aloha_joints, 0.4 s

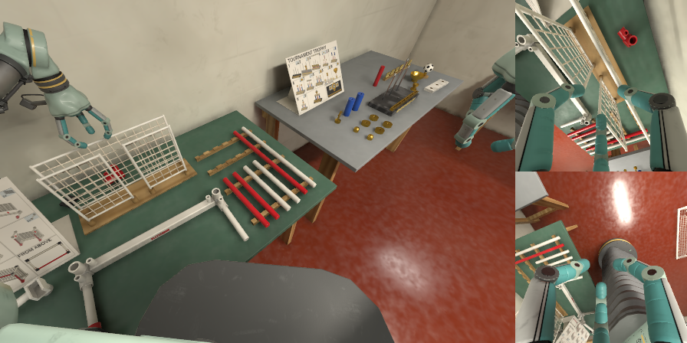R joints 130 59 -102 107 -113 134 6, 405 -329 485, 0 0 -100, -99 10 0, 40, tips 0 -28 147, 25 14 147, -24 14 147. L joints 86 55 -72 54 -145 126 -2, 551 534 302, -1 -2 -100, 72 70 -2, 56, tips 0 36 147, 31 -18 147, -31 -17 147. Torso joints 407. Base. Head 5 49. Camera 104 8 709, 65 6 -76, 9 -100 0
[1.501, 0.954, -1.248, 0.943, -2.525, 2.205, -0.039, 0.39, 0.000, 0.036, 0.147, 0.031, -0.018, 0.147, -0.031, -0.017, 0.147, 2.271, 1.025, -1.775, 1.870, -1.977, 2.334, 0.106, 0.28, 0.000, -0.028, 0.147, 0.025, 0.014, 0.147, -0.024, 0.014, 0.147, 0.407, 0.000, 0.000, 0.000, 0.086, 0.854]

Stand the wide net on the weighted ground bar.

[1.537, 0.827, -1.268, 0.643, -2.532, 2.125, -0.165, 0.39, 0.000, 0.037, 0.147, 0.032, -0.018, 0.147, -0.031, -0.017, 0.147, 2.272, 1.027, -1.774, 1.873, -1.976, 2.336, 0.108, 0.29, 0.000, -0.028, 0.147, 0.025, 0.014, 0.147, -0.024, 0.014, 0.147, 0.407, 0.000, 0.000, 0.000, 0.086, 0.854]
